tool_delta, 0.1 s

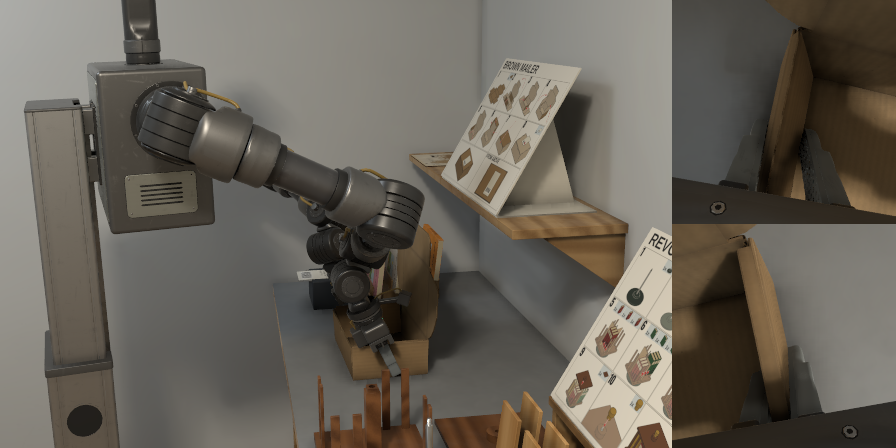R 98 692 1614, 40 91 6, 15 0 -99, 9. L 64 673 1832, 46 89 6, 16 -1 -99, 29. Base. Camera 711, -1 23 97, 100 3 0

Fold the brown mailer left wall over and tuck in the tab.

R498500512500506500491 L496493511501500501485 B500500500
